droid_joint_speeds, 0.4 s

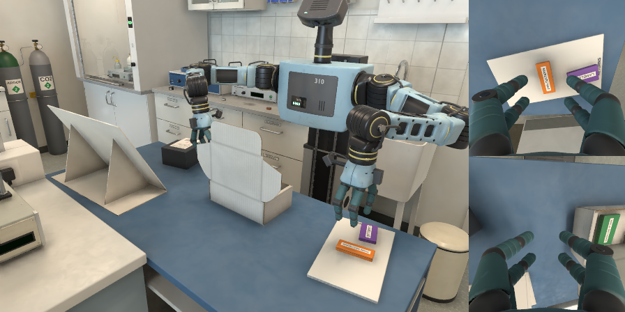R joints 91 60 -90 111 99 -82 -40, 449 -196 998, 0 21 -98, 0 98 21, 34, tips 19 -26 131, 19 25 131, -19 25 131, -19 -25 131. L joints 70 63 -63 95 82 -100 27, 490 348 994, 0 0 -100, -100 4 0, 53, tips 19 35 131, 19 -34 131, -19 -35 131, -19 35 131. Torso joints 719. Base. Camera 1176 582 1407, -69 -62 -38, -67 74 1

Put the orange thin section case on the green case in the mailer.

[0.00, 0.00, 0.00, 0.00, 0.00, 0.00, 0.00, 0.69, 0.000, 0.000, 0.000, 0.000, 0.000, 0.000, 0.000, 0.000, 0.000, 0.000, 0.000, 0.000, -0.01, 0.01, 0.02, -0.06, 0.00, -0.01, 0.19, 0.52, 0.000, 0.000, 0.000, 0.000, 0.000, 0.000, 0.000, 0.000, 0.000, 0.000, 0.000, 0.000, 0.000, 0.000, 0.000, 0.000]
